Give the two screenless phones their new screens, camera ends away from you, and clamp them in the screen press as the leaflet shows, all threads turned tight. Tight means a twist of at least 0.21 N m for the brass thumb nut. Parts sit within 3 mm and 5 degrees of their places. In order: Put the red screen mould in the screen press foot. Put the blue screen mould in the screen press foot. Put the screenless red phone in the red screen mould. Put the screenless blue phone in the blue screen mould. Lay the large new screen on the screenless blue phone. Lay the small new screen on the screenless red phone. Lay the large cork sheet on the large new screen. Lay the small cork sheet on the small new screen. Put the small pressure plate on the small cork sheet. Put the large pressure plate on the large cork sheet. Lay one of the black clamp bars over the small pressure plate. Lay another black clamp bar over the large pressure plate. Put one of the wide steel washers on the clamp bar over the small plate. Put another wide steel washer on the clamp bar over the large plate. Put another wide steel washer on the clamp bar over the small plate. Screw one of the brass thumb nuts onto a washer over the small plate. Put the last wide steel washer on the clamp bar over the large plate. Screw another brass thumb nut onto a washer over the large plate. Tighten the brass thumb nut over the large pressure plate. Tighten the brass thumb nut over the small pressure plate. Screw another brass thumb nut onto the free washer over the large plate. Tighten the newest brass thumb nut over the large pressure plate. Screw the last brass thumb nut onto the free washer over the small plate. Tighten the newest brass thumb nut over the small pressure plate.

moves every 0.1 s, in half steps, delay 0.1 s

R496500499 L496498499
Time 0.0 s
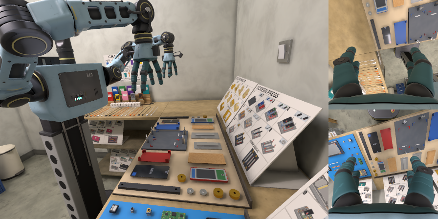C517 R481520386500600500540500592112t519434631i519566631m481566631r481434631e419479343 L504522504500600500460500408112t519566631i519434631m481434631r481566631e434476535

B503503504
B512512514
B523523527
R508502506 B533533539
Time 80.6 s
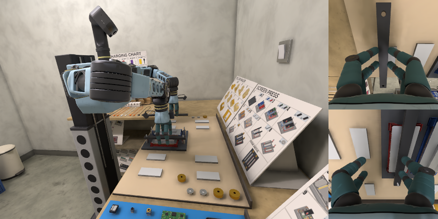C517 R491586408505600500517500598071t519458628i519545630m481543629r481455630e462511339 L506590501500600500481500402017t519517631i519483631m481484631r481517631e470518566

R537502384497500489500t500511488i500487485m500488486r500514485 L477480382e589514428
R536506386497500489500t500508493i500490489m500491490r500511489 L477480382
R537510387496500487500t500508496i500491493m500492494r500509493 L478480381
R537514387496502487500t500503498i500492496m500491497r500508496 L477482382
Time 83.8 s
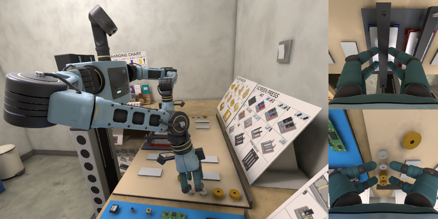C517 R514597345526597495519500598022t519481609i519519609m481519609r481481609e433515323 L496585446500600500481500402017t519517631i519483631m481484631r481517631e503524522

R499526501500500500500
R499522501
R499514501
R499508501
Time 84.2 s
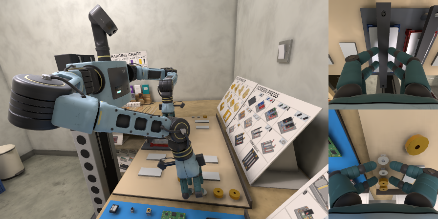C517 R514602345526597496519500598022t519481609i519519609m481519609r481481609e434516323 L496587446500600500481500402017t519517631i519483631m481484631r481517631e503524522

R497504503
hold
hold
hold
R499500501t500505500i500495500m500495500r500505500 L500504503
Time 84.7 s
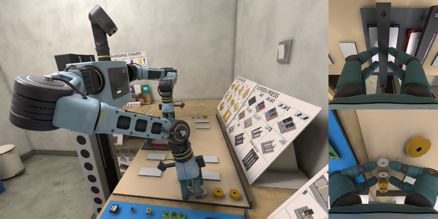C517 R514602345526597496519500598022t519481609i519519609m481519609r481481609e435517324 L496587446500600500481500402017t519517631i519483631m481484631r481517631e503524522

L500508503
Rt500505500i500495500m500495500r500505500 L499516501
Rt500505500i500495500m500495500r500505500 L499518501
Rt500505500i500495500m500495500r500505500 L497518503
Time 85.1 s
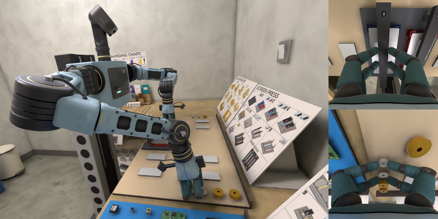C517 R514603345526597496519500598012t519486609i519514609m481514609r481486609e435517324 L496588446500600500481500402017t519517631i519483631m481484631r481517631e503525522

Rt500499500i500499500m500495500r500505500 L497514503t500493498m500513495r500487495
Rt500500499m500495500r500505500
Rm500495500r500505500
Ri500500499m500495500r500505500
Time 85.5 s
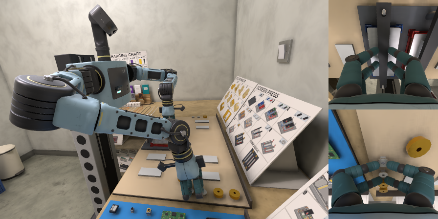C517 R514603345526597496519500598012t519486609i519514610m481508609r481492609e435517324 L496591446500600500481500402017t519517631i519484631m481484631r481517631e503526522

R499498501i500498499m500499499r500500499
R499496501t500503498i500495497m500498497r500502497
R499494501t500504497i500493496m500496495r500504496
R499492501t500505497i500492495m500495495r500505496
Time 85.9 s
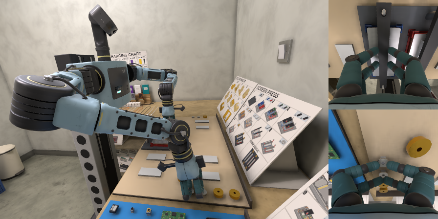C517 R514602345526597496519500598011t519486609i519514609m481506608r481493608e435517324 L496591446500600500481500402017t519517631i519484631m481484631r481517631e503526522

R499490501
R497482503m500496497
R497474503
R499466501
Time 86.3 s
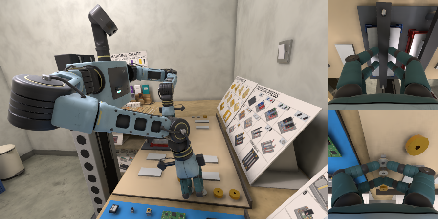C517 R514600345526597496518500598011t519486609i519514609m481506607r481494607e434516323 L496591446500600500481500402017t519517631i519484631m481484631r481517631e503526522

R499460501
R500460503
R497466503
R499476501
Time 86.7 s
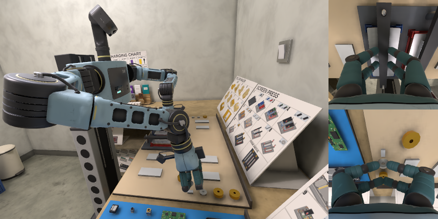C517 R514594345526597496519500598011t519486609i519514609m481506607r481494607e432515323 L496591446500600500481500402017t519517631i519484631m481484631r481517631e503526522

hold
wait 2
Lr500488495
L499500501t500500501i500505499m500505499r500496499
Lt500515504i500485504m500485504r500513504
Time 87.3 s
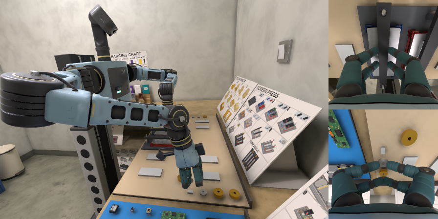C517 R514592345526597496519500598011t519486609i519514609m481506607r481494607e431514323 L496591446500600500481500402017t519517631i519484631m481484631r481517631e503526522

Lt500537503i500468504m500468504r500534504
Lt500540501i500455500m500455500r500539502
Lt500532497r500539497
Lt500518496i500476496m500476496r500524496
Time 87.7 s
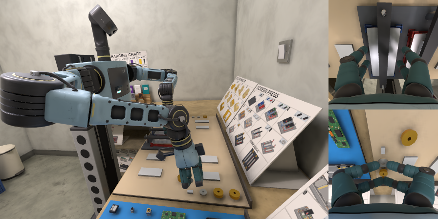C517 R514592345526597496519500598011t519486609i519514609m481506607r481494607e431514323 L496591446500600500481500402086t519553635i519451635m481451635r481548635e503526522

Li500488497m500488497
Rm500497497r500503497 Lr500505498
R499498504 L501498504t500495499i500503499m500504499r500496499
R500496514 L507490513t500489499i500511499m500511499r500489499
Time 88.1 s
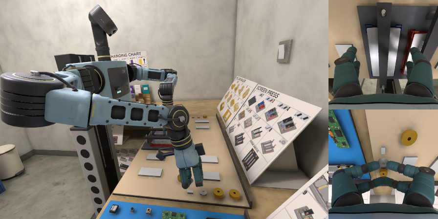C517 R514592345526597496519500598011t519486609i519514609m481506607r481494607e431514323 L496591446500600500481500402112t519565631i519435632m481435632r481565632e503526522

R501496530 L517482526499500501500t500489500r500489500
R501494552e528492506 L532476547t500488500i500510500m500511500r500489500
R501492575e538492510 L548474565500500503500t500488499i500511500m500511500r500489500
R501488598e548492517 L563478587501500504500t500488495i500511497m500512496r500489498
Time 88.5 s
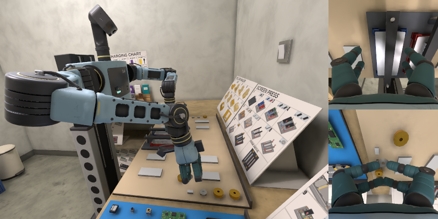C517 R514592351526597496519500598011t519486609i519514609m481506607r481494607e433514323 L500588451499600500481500402088t519551631i519447631m481447631r481553631e502525526

R502488613e562496523 L572484598501500507500t500487488i500511494m500511492r500489493
R504488620e566494527 L579492605501500507500t500484483i500513486m500515485r500487486
R502490622e575492536 L580500606501500507500t500487485i500516483m500515484r500484483e464486563
R504490620 L580506606503500506500t500490489i500513485m500513486r500487485e467490552
